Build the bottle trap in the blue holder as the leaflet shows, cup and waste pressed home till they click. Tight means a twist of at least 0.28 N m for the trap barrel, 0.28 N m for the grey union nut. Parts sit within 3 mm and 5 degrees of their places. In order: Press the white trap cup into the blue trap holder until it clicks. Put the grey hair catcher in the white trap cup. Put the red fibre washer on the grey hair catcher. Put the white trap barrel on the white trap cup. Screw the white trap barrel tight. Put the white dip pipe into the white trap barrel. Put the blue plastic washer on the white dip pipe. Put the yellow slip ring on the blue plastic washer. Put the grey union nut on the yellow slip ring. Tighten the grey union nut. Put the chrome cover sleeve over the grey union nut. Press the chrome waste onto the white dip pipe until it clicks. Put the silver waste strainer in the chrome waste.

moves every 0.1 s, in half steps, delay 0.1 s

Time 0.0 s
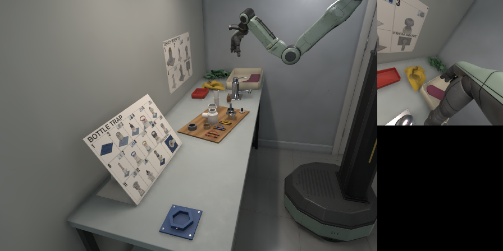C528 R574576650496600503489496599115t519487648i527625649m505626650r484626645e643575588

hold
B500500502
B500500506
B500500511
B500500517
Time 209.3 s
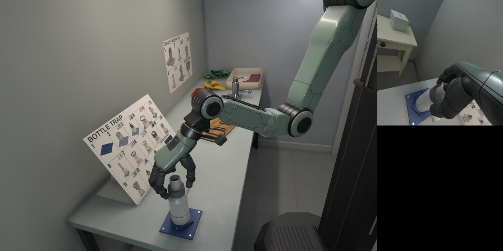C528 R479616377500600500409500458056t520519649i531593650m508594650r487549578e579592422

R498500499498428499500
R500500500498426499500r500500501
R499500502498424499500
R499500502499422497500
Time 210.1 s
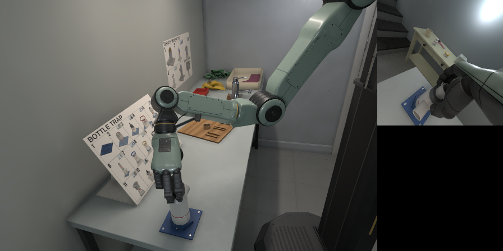C528 R479616377499600500505500400056t520519649i531593650m508594650r486549580e557580424

R500498500499432497500
R500496500501464498500
R502498501
hold
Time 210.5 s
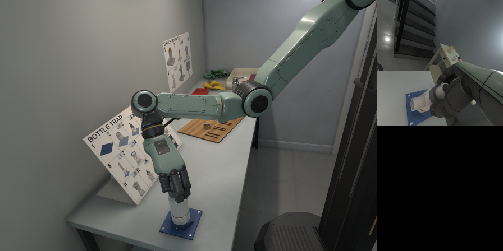C528 R479616376500600499544500410056t520519649i531593650m508594650r486549580e544569421

hold
Rt500503500i500497500m500497500
Rt500505500i500495500m500495500
Rt500505500i500495500m500495500
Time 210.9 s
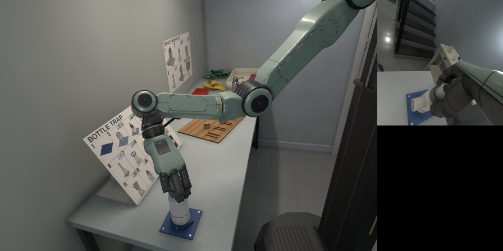C528 R479616377500600500544500410053t520520649i531592650m508592650r486549580e544569421

R500500500500502500500t500501500i500499500m500499500
R500498500500514500500t500506499i499498499m500498499r500500499
R500500500500532500500t501513498i499494499m500494498r500500496
R502502501500556500500t501519497i499492499m500492498
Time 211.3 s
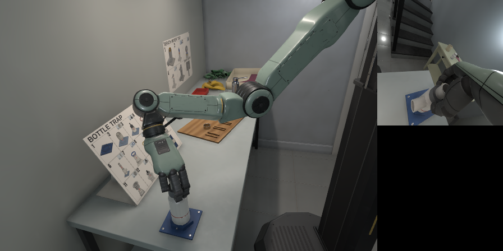C528 R479616376500600500536500407046t519523648i531588649m508589650r486549579e545570421

R502500501500574500500t502517497r500500496
R503500499500582500500i499491499m500492498r500500497
R503502499500584500500t502513498i499492499m500493499r500500497
R503502499499582502500t502511498i499494499m500494499r500501497
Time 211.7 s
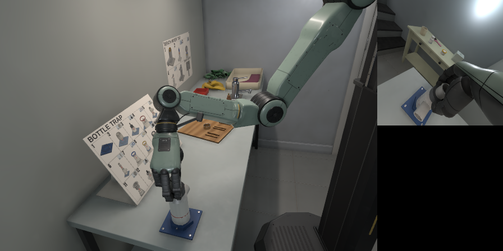C528 R479616377501600500481500402044t518525648i531587650m508588649r487549574e558581425

R503500499499580502500t503508499i499496499m500496499r500501497
R500502500502576501500t503506499i500497499m500497499r500501497
R500502500502572501500t503504500i500498500r500501497
R503500499502572501500r500501499
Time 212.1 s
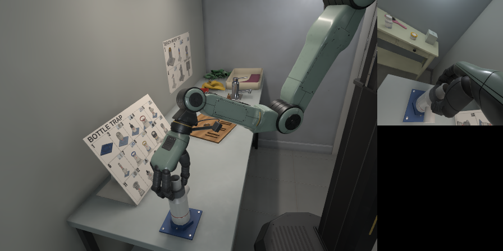C528 R479616377501600500429500430045t519524649i531588650m508588650r486550570e572590425

R503502499502572501500t501506499i499496499
R501502498501570503500i499496499
R500502500501570503500t501505499
R500500500502570501500t501507499
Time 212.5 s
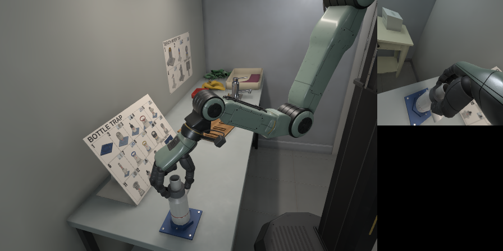C528 R479616376500600499403500477045t520524649i531588650m508588650r486551569e579592421

R500500500503572499500t501509499i499495500m500495499r500500499
R500500500502574501500t501510499r500501499
R500500500502574501500r500501499
R500500500503578499500t501508499i500496499m500496499r500501499
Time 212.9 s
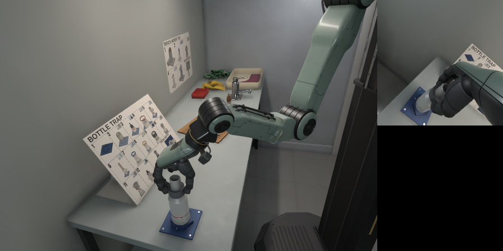C528 R479616376499600499405500532044t520524649i531587650m508588650r486551568e579590415

R500502500501580498500t501505499i500497499m500497499
R500502500500582500500t500504499i500498499m500498499r500499501
R500500500503574499500m500498500r500499502
R500500500503542499500t501507499i499497500r500499502
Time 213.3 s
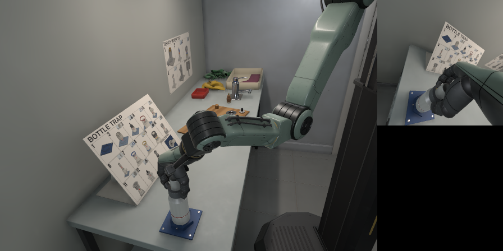C528 R479616376499600499442500581045t520523649i531587650m508588649r486551569e570583404

Rt501511499i499495500m499495500
R502498501m499495499r500500499
Rt502510499r500501498
Rt501506499i499497499m500497499r500500499
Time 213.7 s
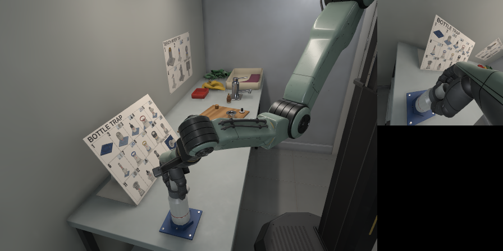C528 R479616376500600500451499587044t520524649i531587650m508587650r486551569e566579401

Rt500501500i500499500m500499500r500500501
R500500500500496500500t499499500i500501500m500501500
R500500500500482500500
R500500500500464500500t500499500i500501500m500501500
R499500502498440499500t500499500i500501500m500502500
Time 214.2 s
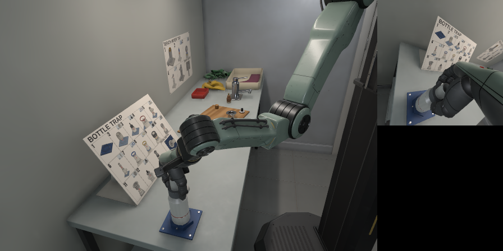C528 R479616376500600501446499584047t520523649i531589650m507588650r486551570e567580401

R500500500498424499500t500496500i500504500m500504500
R502500501499420502500i500505500m501505500r500498504
R501500503499422502500r500499506
R499500502499424502500i500501500r500499506
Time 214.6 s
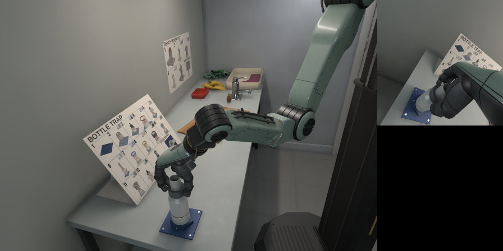C528 R479616376500600500411500545054t520519649i531593650m508592650r486550571e576588411

R500500500498426499500r500499505
R500500500498426499500r500499504
R500500500497428501500
R500500500497430501500
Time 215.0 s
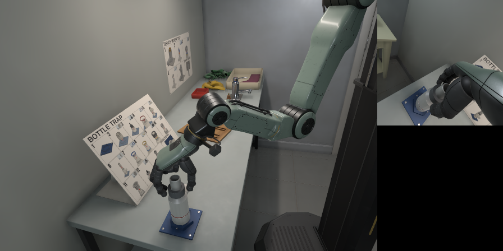C528 R479616376500600501401500489056t520518649i531594650m508594650r487549578e580592419

R499500502498430499500
R499500502498428499500
R498500499498428499500
R498500499498428499500
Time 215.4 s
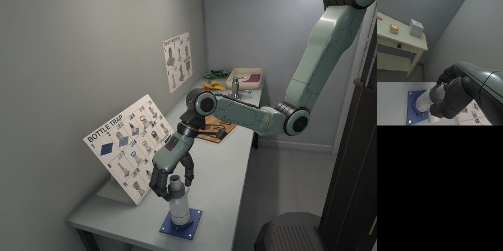C528 R479616377499600501421500439056t520518649i531594650m508594650r486549579e576591424

R500498500499424497500
R500498500499420497500
R497500501499418497500
R499500502501416498500
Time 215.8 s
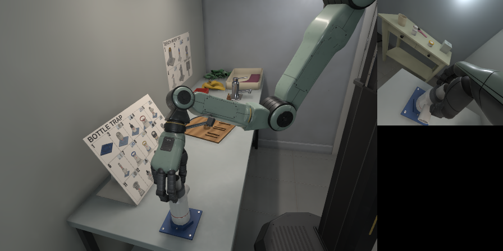C528 R479616376499600500468500405056t520518649i531594650m508594650r486549579e564585425

R500498500501416498500
R501498498499418497500
R500496500499434497500
R500496500501468498500
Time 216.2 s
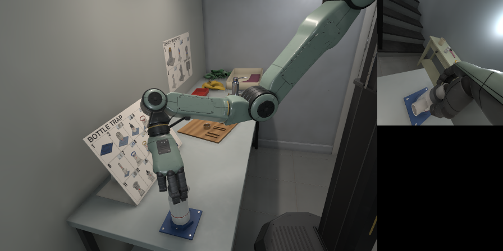C528 R479616376500600500531500405056t520518649i531594650m508594650r486549579e548573422

hold
R502498501500500500500
hold
hold
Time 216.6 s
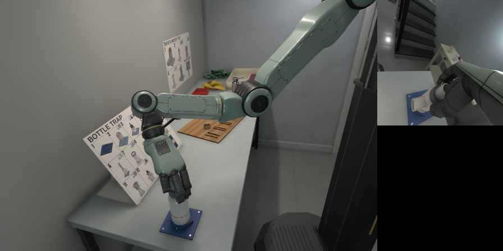C528 R479616376500600500544500410056t520518649i531594650m508594650r486549579e544569421

Rt500504500i500496500m500496500
R500502500t500505500i500494500m500494500
Rt500505500i500494500m500494500
R500500500500502500500i499498499m500498499
